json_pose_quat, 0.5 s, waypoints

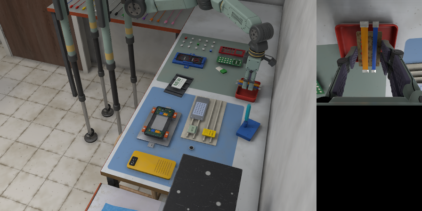R 845 -248 62, 0 0 -100, -9 -100 0, 45. Base. Camera 812 -1380 926, -24 69 -69, 95 32 -1
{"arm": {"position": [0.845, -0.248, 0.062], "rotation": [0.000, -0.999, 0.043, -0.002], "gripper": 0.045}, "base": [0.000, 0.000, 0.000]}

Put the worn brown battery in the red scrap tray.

{"arm": {"position": [0.847, -0.247, 0.055], "rotation": [0.001, -0.999, 0.040, -0.004], "gripper": 0.035}}
